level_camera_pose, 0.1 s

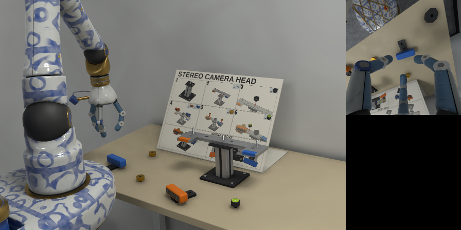R -246 462 1343, 1 100 1, 12 -1 99, 53, tips 0 -35 147, 30 17 146, -30 17 146. Base. Camera 603, -2 30 95, 100 7 0
R439615586501600501512499599053t500500500i500500500m500500500 B500500500

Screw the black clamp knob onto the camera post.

R425621590500600501504499600054
